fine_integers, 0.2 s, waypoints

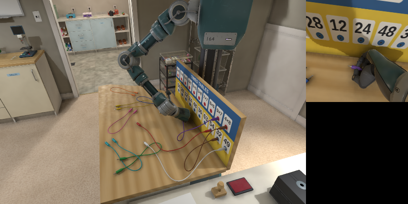R 78 -130 -4, -49 -14 -86, -29 96 1, 0, tips 19 34 106, 19 55 107, 7 43 65, -10 41 58, -21 40 52. Base. Camera 963 -49 689, -80 -24 -55, -26 96 -4
7791,-12990,-434,3799,-25865,925,4,1867,3441,10572,1928,5543,10718,668,4347,6486,-958,4056,5778,-2141,4049,5231,0,0,0

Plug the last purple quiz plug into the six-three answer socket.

7900,-12938,1172,3797,-25863,903,0,1835,4331,10174,2060,4644,10253,669,4447,6245,-1009,4136,5694,-2118,4077,5180,6,-9,-1
